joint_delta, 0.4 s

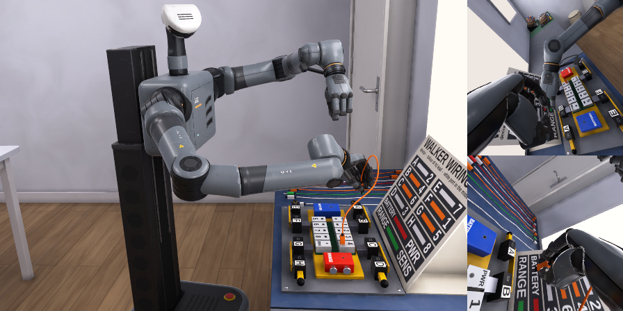R joints 37 57 -36 86 -76 42 106, 638 -139 143, 46 16 -87, 22 93 28, 0, tips 15 43 121, 25 62 126, 6 54 123, -13 52 121. L joints 84 53 -58 105 97 -65 3, 558 -28 315, 1 -1 -100, -37 93 -1, 7, tips 17 -30 107, 25 -63 109, 6 -44 75, -13 -40 66. Torso joints 556. Base. Camera 609 -1358 623, -26 92 -30, 97 26 -5

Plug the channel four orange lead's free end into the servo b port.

R455443495448521469405500t507526487i498478491m500494497r500500500 L378605552569583496302500t500501500i500500500m500500500r500500500 B500500500
